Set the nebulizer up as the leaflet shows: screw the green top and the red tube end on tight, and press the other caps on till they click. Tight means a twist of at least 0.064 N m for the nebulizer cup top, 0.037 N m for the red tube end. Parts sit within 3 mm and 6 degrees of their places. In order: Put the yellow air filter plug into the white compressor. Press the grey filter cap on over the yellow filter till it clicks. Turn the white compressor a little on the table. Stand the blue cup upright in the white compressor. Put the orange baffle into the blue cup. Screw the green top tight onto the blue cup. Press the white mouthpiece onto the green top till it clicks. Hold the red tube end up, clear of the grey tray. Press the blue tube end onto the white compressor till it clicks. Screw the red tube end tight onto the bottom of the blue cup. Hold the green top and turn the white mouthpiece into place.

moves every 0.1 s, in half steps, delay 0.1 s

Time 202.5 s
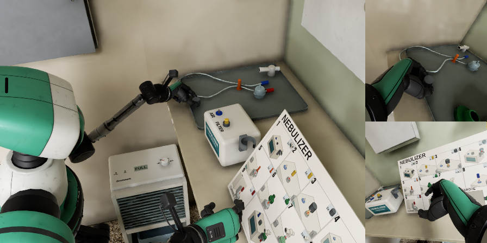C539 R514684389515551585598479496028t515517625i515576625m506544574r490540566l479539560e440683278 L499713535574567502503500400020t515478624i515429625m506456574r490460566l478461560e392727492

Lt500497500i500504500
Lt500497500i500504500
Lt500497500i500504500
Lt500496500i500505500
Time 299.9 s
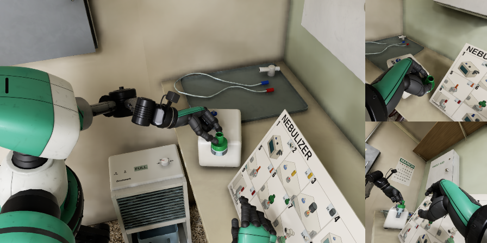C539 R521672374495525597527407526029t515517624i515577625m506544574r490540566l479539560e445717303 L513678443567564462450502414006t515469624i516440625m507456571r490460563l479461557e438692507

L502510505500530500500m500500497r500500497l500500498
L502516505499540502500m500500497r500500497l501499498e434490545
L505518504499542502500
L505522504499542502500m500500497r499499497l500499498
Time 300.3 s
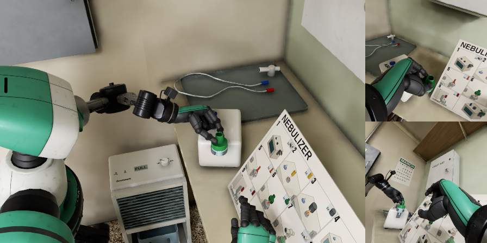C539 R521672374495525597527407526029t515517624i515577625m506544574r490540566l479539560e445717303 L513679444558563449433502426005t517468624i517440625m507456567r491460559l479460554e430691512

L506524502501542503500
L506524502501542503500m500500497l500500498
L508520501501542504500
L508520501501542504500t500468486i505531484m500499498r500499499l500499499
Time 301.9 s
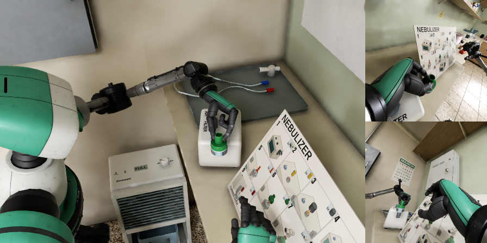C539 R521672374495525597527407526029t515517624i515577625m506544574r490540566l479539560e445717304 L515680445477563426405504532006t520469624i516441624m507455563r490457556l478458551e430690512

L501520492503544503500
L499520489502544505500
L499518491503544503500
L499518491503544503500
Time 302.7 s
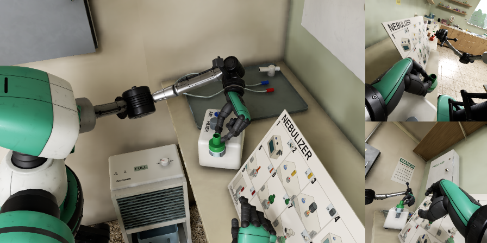C539 R521672374495525597527407526029t515517624i515577625m506544574r490540566l479539560e445717304 L516680444440563451438503579000t517462623i516444624m507455562r490457556l478458551e453684494

L496500494502512501500t500491497i502514495m500500502r500501502l501501501
Lt498497499i498506497m500501503r500501503l501501502
Lt496501500i495501499m500501504r500501503l501501503
Lm500501504r500501503l500501503
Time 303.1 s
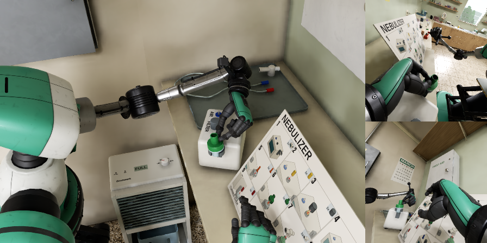C539 R521672374495525597527407526029t515517624i515577625m506544574r490540566l479539560e445717303 L516679444436563456445502583000t517461622i518446624m507455564r490458558l479459552e457680490

L497506497m500500504r500501503
Ll500501502
hold
hold
L497502497
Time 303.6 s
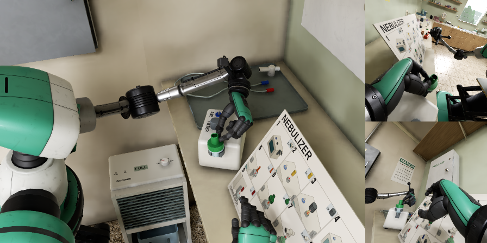C539 R521672374495525597527407526029t515517624i515577625m506544574r490540566l479539560e445717303 L516680444436563456445502583000t517461622i517446624m507456569r490459562l478461556e457680490

L497498497m499500501r500500501
Lt499505501i499497501m499500502r500500502l501500501
Lt499512502i499488502l501500502
Lt499517502i499482502m500500502r500500502l500500502
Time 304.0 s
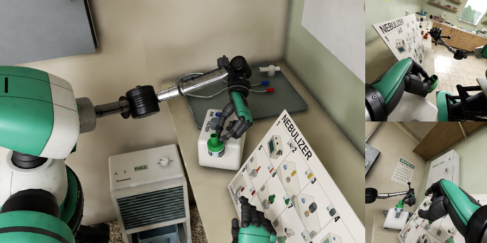C539 R521672374495525597527407526029t515517624i515577625m506544574r490540566l479539560e445717303 L515679443436563456445502584000t516462622i516445624m506456571r490459563l479461557e457680490

Lt499517502i499483501m500500502r500500502l500500502
Lt499509501i499491500m500500502
Lr500500502
Lm500500501r500501501
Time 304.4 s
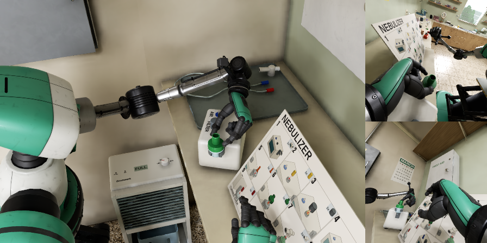C539 R521672374495525597527407526029t515517624i515577625m506544574r490540566l479539560e445717303 L515679443436563457445502584024t515480625i515426625m506456573r490459565l479461559e457680490

L500498500
L500492500
L500488500
L500490500
hold
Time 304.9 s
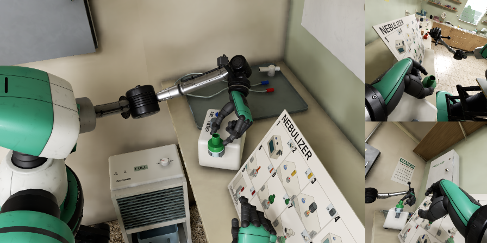C539 R521672374495525597527407526029t515517624i515577625m506544574r490540566l479539560e445717303 L515678443436563457445502584024t515480625i515426625m506456574r490460566l479461559e457680490

hold
hold
R478490507 L508482507
R452480515 L516464514t501502500i500498500
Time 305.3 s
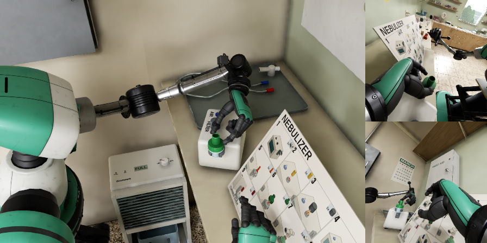C539 R521672374495525597527407526029t515517624i515577625m506544574r490540566l479539560e445717304 L515678443436563457445502584024t515480625i515426625m506456574r490460566l479461559e457679490

R430472520e460502474 L513452524501492498500t501503500i500497500
R420470523 L503454533502484501500t500503500
R429472522500498500500 L485464543502474501500e464502555
R449480518 L470474549502466501500
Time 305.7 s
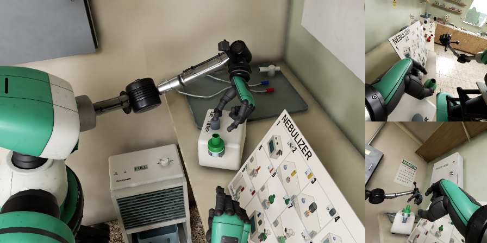C539 R509667377496525597527407526029t515517624i515577625m506544574r490540566l479539560e438718299 L518670448438564453441502581027t515482625i515424625m506456574r490460566l479461559e458674490

R473490512 L463484551502462501500
L464484549502460501500
L469486546501460503500
L475488548501462503500
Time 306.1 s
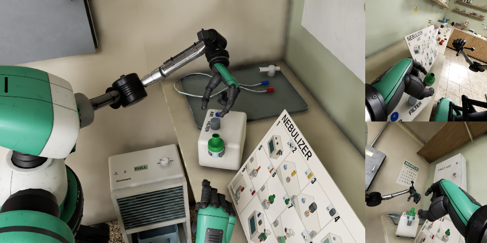C539 R502665380495525597527407526029t515517624i515577625m506544574r490540566l479539560e434718298 L511665459455565439420500560028t515483625i515423625m506456574r490460566l479461559e445678505

L483490549500462500500
L489494551500462500500
L495496551502462501500
L501498553502462501500
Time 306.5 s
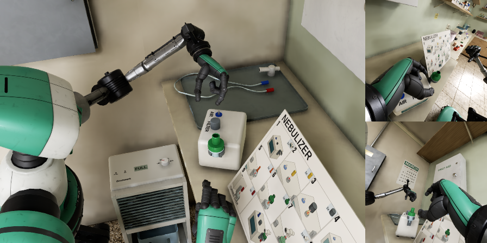C539 R502665380495525597527407526029t515517624i515577625m506544574r490540566l479539560e434718298 L509663467470564430408499538028t515483625i515423625m506456574r490460566l479461559e431680515

L507502553502462501500
L511506553502462501500
L520508553502462501500
L526510553502460501500
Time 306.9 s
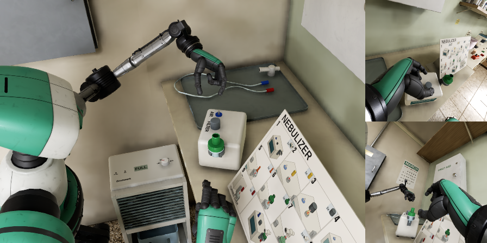C539 R502665380495525597527407526029t515517624i515577625m506544574r490540566l479539560e434718298 L511664479493565425400499508028t515483625i515423625m506456574r490460566l479461559e420679520

L534514554502460501500
L540518556502462501500
L544520557502462501500
L545518554504462501500e497492503
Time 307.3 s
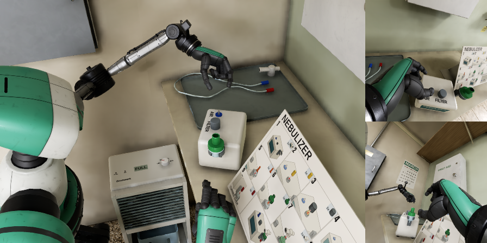C539 R502665380495525597527407526029t515517624i515577625m506544574r490540566l479539560e434718298 L519667491513566426402498481028t515483625i515423625m506456574r490460566l479461559e415678522

L539516545504466501500e499492502
L532512536502474501500
L518506521500486500500
L506502506500494500500
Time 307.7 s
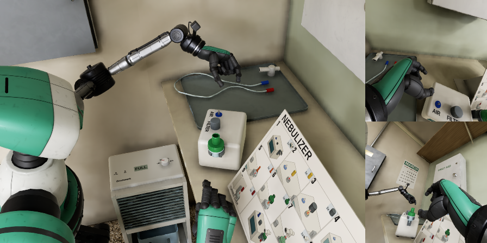C539 R502665380495525597527407526029t515517624i515577625m506544574r490540566l479539560e434718298 L527670499527567431408497462028t515483625i515423625m506456574r490460566l479461559e416677522

L500500500
hold
hold
Le508514494
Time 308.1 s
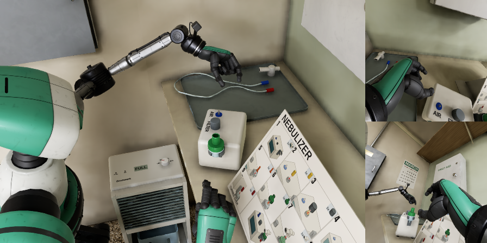C539 R502665380495525597527407526029t515517624i515577625m506544574r490540566l479539560e434718298 L528670500529567432409497459028t515483625i515423625m506456574r490460566l479461559e416677522

Le517532489
L501500498e525542483
Le531546479
L501498498e533544473
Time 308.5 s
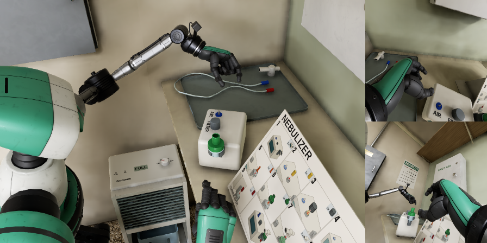C539 R502665380495525597527407526029t515517624i515577625m506544574r490540566l479539560e434718298 L528670500529567432409497459028t515483625i515423625m506456574r490460566l479461559e419682520

Le536544470
R498498499 Le533538471
hold
hold
